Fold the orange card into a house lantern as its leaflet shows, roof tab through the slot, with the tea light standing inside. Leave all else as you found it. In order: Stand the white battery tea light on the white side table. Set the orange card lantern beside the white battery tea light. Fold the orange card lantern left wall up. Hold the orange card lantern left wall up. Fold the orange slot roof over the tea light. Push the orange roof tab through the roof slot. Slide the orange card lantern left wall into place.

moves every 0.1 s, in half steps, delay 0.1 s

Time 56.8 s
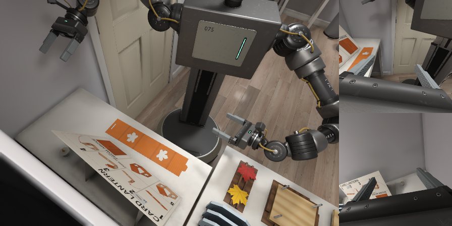C554 R409604380457541420419522555110e446528479 L560658357425518564566516573110e671639344

hold
B500500505
B500500516
B500500533
R503500496 L502500498 B500500549
L504500499 B500500560
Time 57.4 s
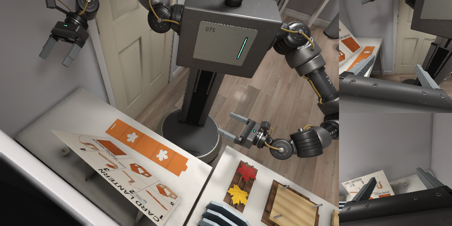C554 R414604370462541417416522550110e445528473 L566658357421518559561516577110e675639349

R505498497 B500500567
R502498498 L502500500 B500500571
B500500570
R500500500 B500500564
B500500554
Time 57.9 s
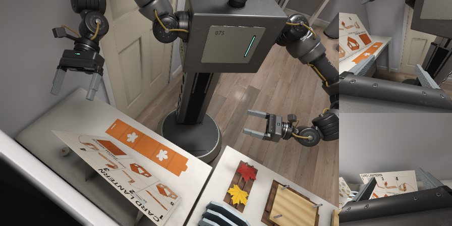C554 R439604334484541411406522527110e443528443 L590658360409518537540516590110e697639379

B500500542
R497500504 B500500526
B500500511
R495500503 L496500499
hold
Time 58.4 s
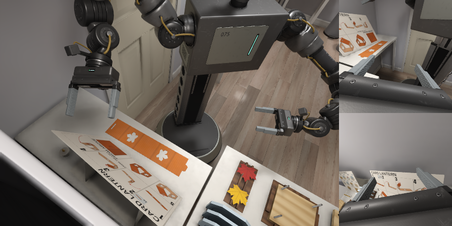C554 R452604322493541409404522517110e444528427 L599658363405518527530517594110e705639397

L498500500
hold
hold
hold
hold
hold
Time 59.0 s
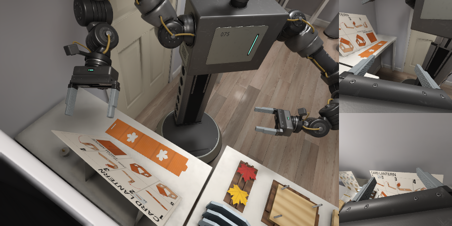C554 R451604322493541409404522517110e444528427 L599658363406518527530517594110e705639396

R502504498500498500500
R509510494502496502500
R514518491502494502500
R519528488502490502500
R524536485502488502500
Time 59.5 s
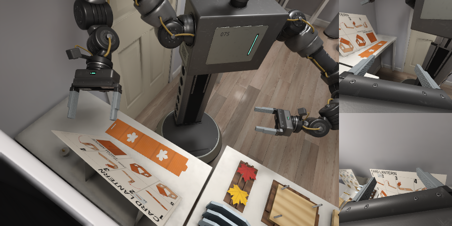C554 R454608320497542409403520513110e441531424 L599658363406518527530517594110e705639396

R528540481501486504500
R535546481501482504500
R543552480501480504500
R547556479501480504500
R551562480501480504500e452572445
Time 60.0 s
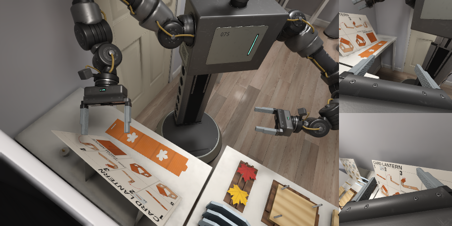C554 R462618316507543410401517500110e431541417 L599658363406518527530517594110e705639396

R555564481499478504500e452584445
R559564484497478505500e452598449
R564566489495480505500e451610451
R565566491495482503500
R567564494495482503500
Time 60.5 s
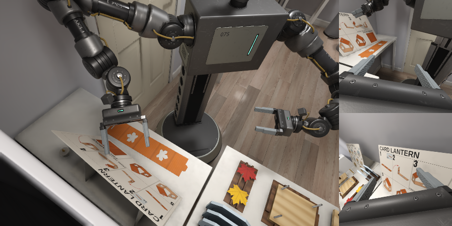C554 R477634311521542412402512482110e419563403 L599658363406518527530516594110e705639396

R566562496493482503500
R563562501493484503500
R563560503494488501500
R560556505493490503500
R558554508493492503500e513648497
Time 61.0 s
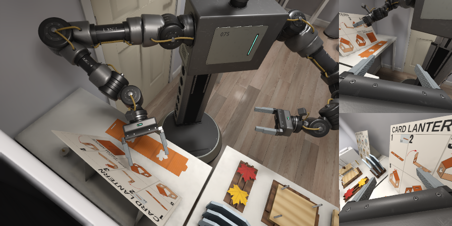C554 R493650311532538413405509469110e413598396 L599658363406518527530516594110e705639396

R553550511495496503500
R546550514495498503500
R544544513e538634524
R540546515497500504500e544630534
R536542516499502504500e549620537
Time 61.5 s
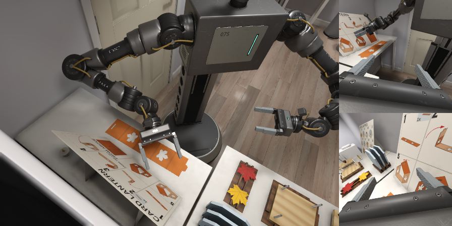C554 R505663313534536413406505466110e418634398 L599658363406518527530516594110e705639396

R533540517501502504500e555610540
R529536516501504504500
R525536518503504505500
R521534517503504505500
R517532516504504503500e554564542
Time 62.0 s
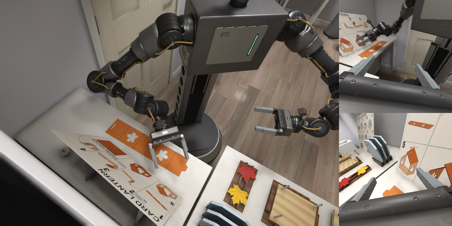C554 R513672317530538412405502469110e432661408 L599658363406518527530516594110e705639396

R515528515504504503500e554558542
R513524515505502503500e547546537
R512520513505502503500e542538531
R508516510504502503500e535530526
R507512508
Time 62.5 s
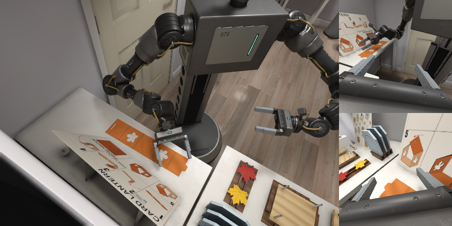C554 R516679321526542413404500471110e444674417 L599658363406518527530516594110e705639396

R505508505502502500500
R502504502
hold
hold
hold
Re520514521
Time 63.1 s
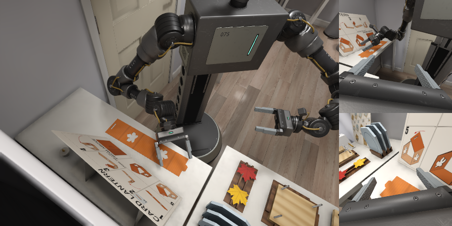C554 R517680322525543413404500472110e449678420 L599658363406518527530516594110e705639396

Re540526535
Re551530539
Re552528534
Re553528530
Re556528524
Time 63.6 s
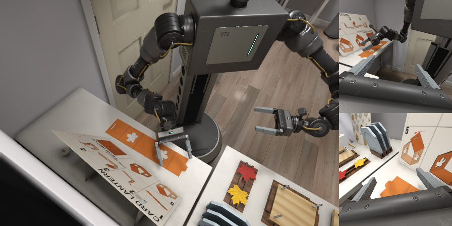C554 R517680322525543413404500472110e458683427 L599658363406518527530517594110e705639396

Re557526520
hold
hold
R500500500
hold
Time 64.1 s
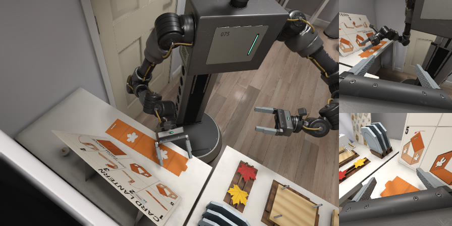C554 R517680322525543413404500472110e468688431 L599658363406518527530517594110e705639396

hold
hold
B500500497
B500500490
B500500479
L498500500 B500500468
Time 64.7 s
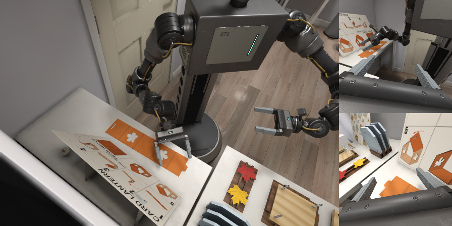C554 R515680323524543413404500474110e467688433 L597658362406518529532517593110e703639392

R498500502 B500500458
B500500449
R498500502 L498500500 B500500440
B500500434
B500500429
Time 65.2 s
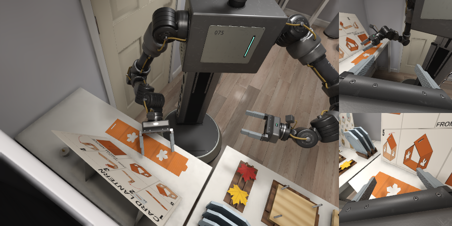C554 R496680332510543410401500489110e466687448 L583658358412518543546517587110e693639373

B500500424
R498500502 B500500421
B500500418
B500500418
B500500419
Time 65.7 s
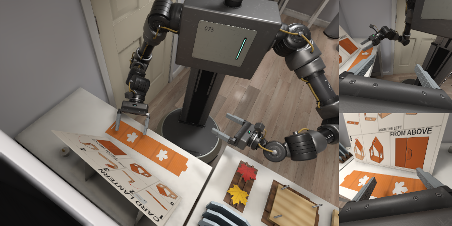C554 R465680357485543411401500517110e469687476 L557658357427518566569516571110e667639340

B500500421
B500500426
B500500431
B500500437
R500500498 B500500445
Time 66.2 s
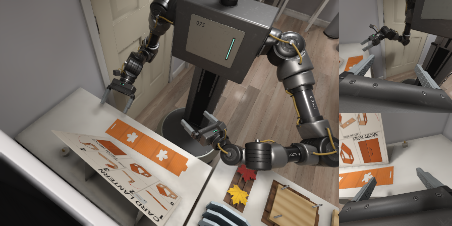C554 R443680388460543419410500544110e480687502 L531658363449518584586516549110e632639316

B500500453
R502500498 B500500463
B500500473
B500500484
R500498498 L502500498 B498500494
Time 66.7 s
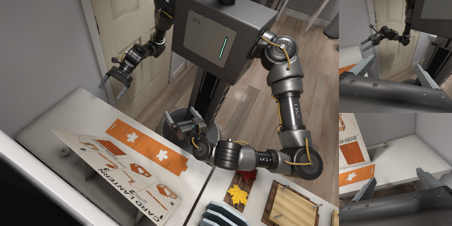C554 R435681409448543426419500558110e491687515 L518658370463518591593516534110e610639307

B489500499
B474500501
L505496505 B460500501
B453500501
B456500501
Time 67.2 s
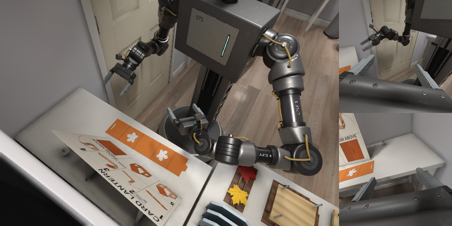C554 R443681419447543427419500559110e501687526 L525658379464518592593516533110e618639318

B467500500
B484500500
hold
hold
hold
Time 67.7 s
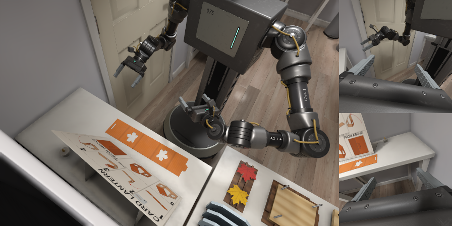C554 R451680428447543427419500559110e507687533 L533658388464518591593517533110e624639324

hold
hold
hold
R498502498
hold
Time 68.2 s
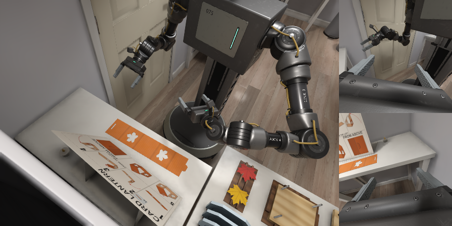C554 R451680427447543427419500559110e507687533 L533658388464518591593517533110e624639324

hold
hold
R491500484500500500497 L488502487498494498500
R481502463 L476506470495488493500
R468504438500498500492 L461512453492480488500
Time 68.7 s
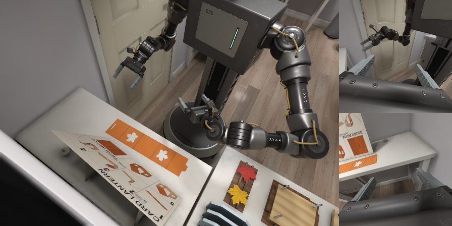C554 R450680426447543427419500559109e506688531 L532658387463519591592516534110e624639324

R458506418502498498487 L451514441491474484497
R449506401502498498500 L443516431492470482500
R445506394502498498493 L442516428492468482496
R445506392 L442516428489468483500
R445504392500496500493 L443516429489468483500
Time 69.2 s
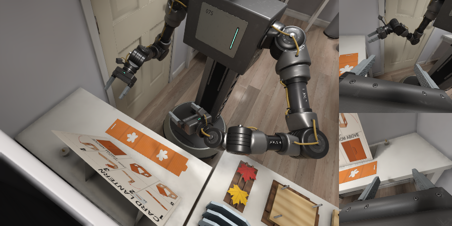C554 R439682405448544427418500558087e495691509 L520661372447531579584507553106e621636323

R445504390500496500500 L444516427490468481500
R444504390502496498493e431470412 L444518427490468481500
R443506392e420458422 L444516427488468481500
R443506394502498498493e422450422 L443518429490468481497
R443506394e440448416 L442526435489468483500
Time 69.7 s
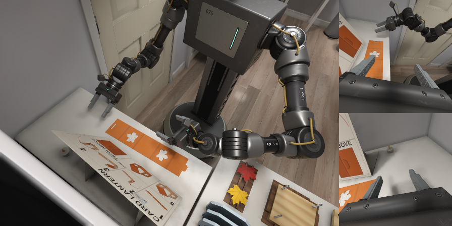C554 R423683375451546426417500555067e476683481 L504666352433548557565501576106e612632321

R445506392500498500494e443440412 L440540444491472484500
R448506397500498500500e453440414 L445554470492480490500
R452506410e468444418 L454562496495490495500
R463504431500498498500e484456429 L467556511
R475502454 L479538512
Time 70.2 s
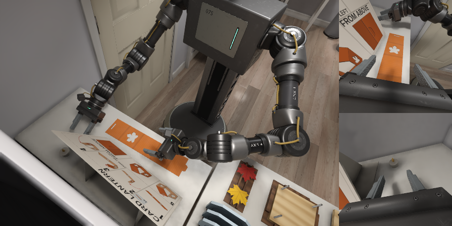C554 R411685352452546426416500554060e466671464 L491677343430557543552500585103e602634323

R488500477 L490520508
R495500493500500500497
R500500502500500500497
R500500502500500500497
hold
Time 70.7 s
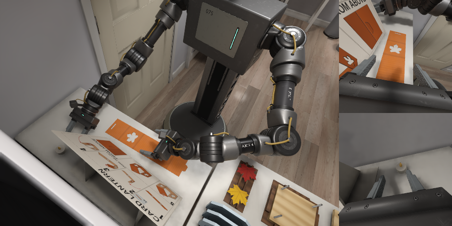C554 R407685346453547425416500554057e465667457 L488682345430558542552500586103e599636325

hold
hold
R483502503e487490501 L493514503
R464506505500502500500e473478500 L487528505
R445512501500504500500 L478540508
R442518492500504500497 L476542505500498500497
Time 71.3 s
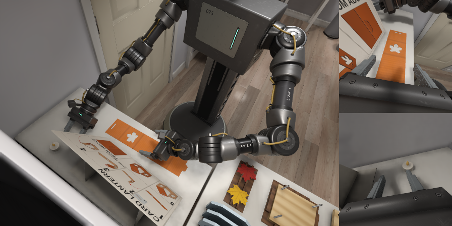C554 R402686346452547426416500554057e461663456 L487685346430557542552500586103e596638326

R451522479 L485536505
R465522470500502500496 L493528503
R476520466 L500520500
R480518469 L500518500
R489512483 L500510500
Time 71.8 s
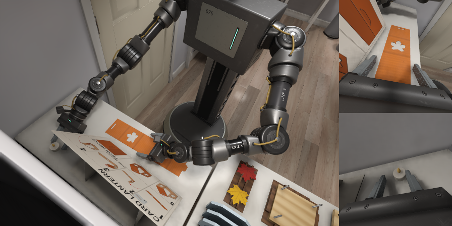C554 R393691341451547426417500556053e460654447 L484693347430557542551500586100e593641328

R497504493
hold
hold
R498502500500500500479 L500506502500500498486
hold
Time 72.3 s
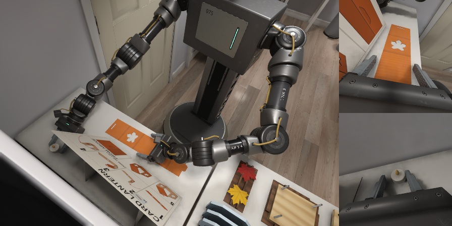C554 R391692339451547427417500556053e460650442 L484693346429557542551500586100e593642329

hold
R500500500
L500506500
hold
hold
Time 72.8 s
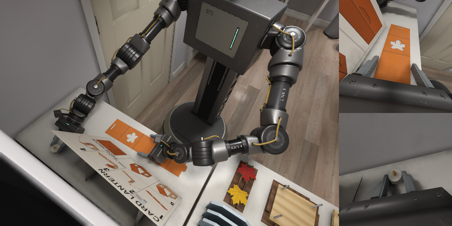C554 R391692339451547427417500556036e460650442 L484693347429557542551500586089e593642329

hold
R501486504 L500490500
R504468509 L497476505
R516456522 L482468527
R529454535500500500500 L468476553500502500500
R542470552 L459488569
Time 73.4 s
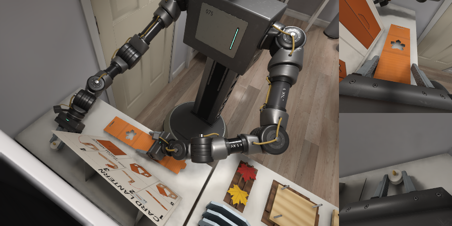C554 R394685343451547427417500556036e458657451 L481689351430557542552499586089e591641329

R553484560 L454496572500502502500
R560496566 L454500574500502500500
R561496568 L453500576500504500500
R561496568 L456498574
R559496568e518540571 L459500569
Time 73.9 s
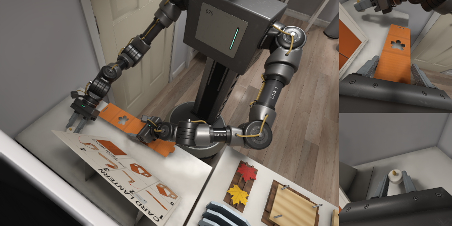C554 R409682359450547427417500556036e460670471 L469688370431557544554500584089e579643335

R556496565e520536568 L468500555
R555496561e519530563 L477500540500502500500
R543498548e514522550 L488500518
R530500533
R515500517 L500500500
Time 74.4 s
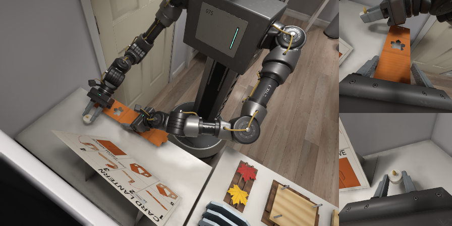C554 R421681372451547427417500556036e464677485 L464688379431558545554500584089e573644339

hold
hold
hold
R508500500500498500500 L502512500
R518500502 L502524498
R529502506500496500500 L502526500
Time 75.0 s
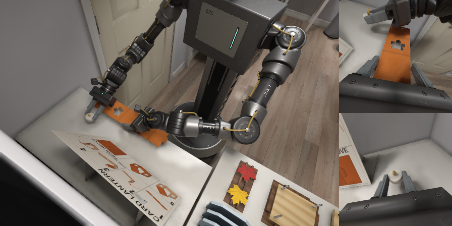C554 R422681373451547426417500555036e465677486 L464690379432558545554500584089e574645339

R539502508500492500500 L500518500
R549504508500490500500
R557502510500490500500 L500504500500498500510
R565504510500488500500 L500502500500498500509
R567504512500488500500e522516521
